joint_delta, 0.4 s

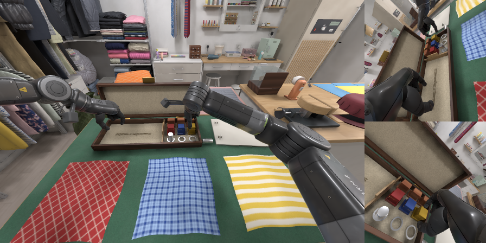R joints 92 22 -72 91 48 -91 60, 610 -62 894, 0 -6 -100, 100 0 0, 23, tips 15 20 124, 15 74 126, 7 43 74, -10 41 66, -21 39 60. L joints -30 136 29 96 -39 32 136, 569 260 927, 15 10 -98, -57 82 -1, 26, tips 15 -19 124, 15 -75 125, 6 -43 74, -10 -40 66, -21 -39 59. Torso joints 179. Base. Head -3 30. Camera 171 -3 1270, 77 -4 -64, -5 -100 1

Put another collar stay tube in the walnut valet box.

R493599481629493436510499t500499500i500500500m500500499r500500500l500500500 L499500500499500500499499t500500500i500500500m500500500r500499500l500500500 B500500500
